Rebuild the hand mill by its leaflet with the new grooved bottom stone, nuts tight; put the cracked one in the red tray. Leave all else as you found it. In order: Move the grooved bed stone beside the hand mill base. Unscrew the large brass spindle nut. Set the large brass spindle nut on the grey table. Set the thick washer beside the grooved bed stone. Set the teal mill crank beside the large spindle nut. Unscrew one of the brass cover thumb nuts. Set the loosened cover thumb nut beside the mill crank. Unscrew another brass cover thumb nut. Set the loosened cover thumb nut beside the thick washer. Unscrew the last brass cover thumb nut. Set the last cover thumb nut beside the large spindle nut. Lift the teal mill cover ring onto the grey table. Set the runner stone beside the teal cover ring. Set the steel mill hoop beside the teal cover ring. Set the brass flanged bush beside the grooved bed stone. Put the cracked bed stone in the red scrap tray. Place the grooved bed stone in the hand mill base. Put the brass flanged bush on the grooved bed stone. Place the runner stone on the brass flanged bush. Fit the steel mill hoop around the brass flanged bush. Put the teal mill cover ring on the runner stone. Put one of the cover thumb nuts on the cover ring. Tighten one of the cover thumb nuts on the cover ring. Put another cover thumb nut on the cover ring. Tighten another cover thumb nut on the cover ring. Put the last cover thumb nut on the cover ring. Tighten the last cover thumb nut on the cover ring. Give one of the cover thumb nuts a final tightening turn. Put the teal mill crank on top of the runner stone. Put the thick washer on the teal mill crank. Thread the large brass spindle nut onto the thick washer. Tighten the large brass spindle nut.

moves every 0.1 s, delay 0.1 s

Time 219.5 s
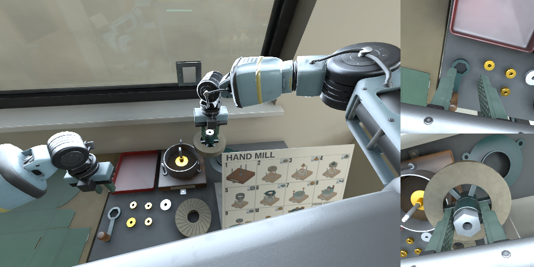C545 R517612358500600500600500508036e582535320 L422629311500600500600500509032e370570253 E488545

R556519509499500499500e537509491
R555519508e534510490
R555520508e532510488
R554521509e529511487
R554522509e525512488
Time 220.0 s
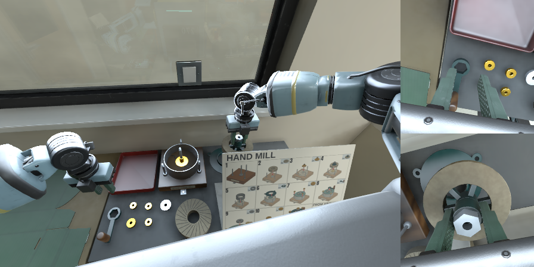C545 R547624363501600500600499508036e600541314 L422628310500600500600500509032e370570253 E488545

R553525508e522514489
R550525508e518514491
R540525506e511514494
R527524504e504514497
R512518502e499511500
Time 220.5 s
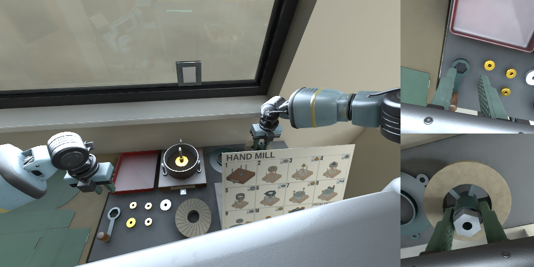C545 R573640367502600500600499508036e608549310 L421628310500600500600500509032e370570253 E488545

R503513500e497508502
R498510499e496506503
R499506500e497504502
Re498501501
R500500499
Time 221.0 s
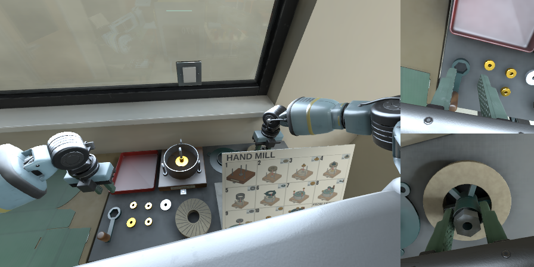C545 R575647368501600500600499509036e607552311 L422628311500600500600500509032e370570254 E488545

hold
hold
R500496500500500500500
hold
hold
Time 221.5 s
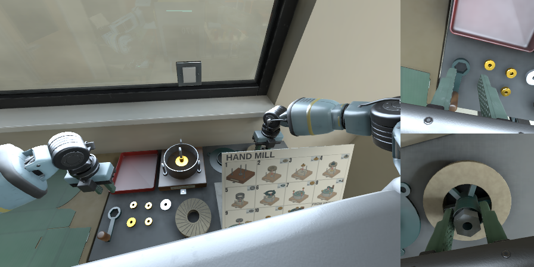C545 R575647368500600500600500508036e607552310 L422629310500600500600500509032e370570254 E488545

R499496501500500499500
R499500500500500500515
hold
hold
hold
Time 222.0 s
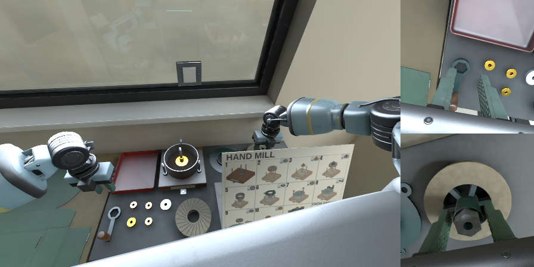C545 R574647368500600501600500508051e607553311 L421629311500600500600500509032e370570254 E488545

hold
hold
hold
R501489500500500499500
R500478499
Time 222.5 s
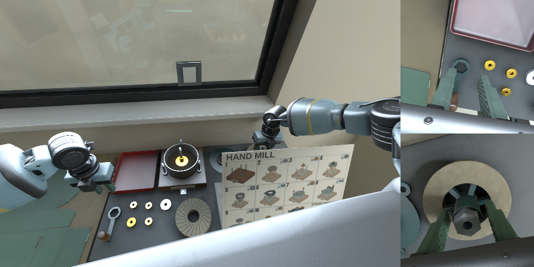C545 R575646368501600500600499508051e607552310 L422629311500600500600500509032e370570254 E488545

R496472498500502499500
R490472496500505500496
R474474491500513500500
R458478485500521500496
R447481481500526500500e482485510
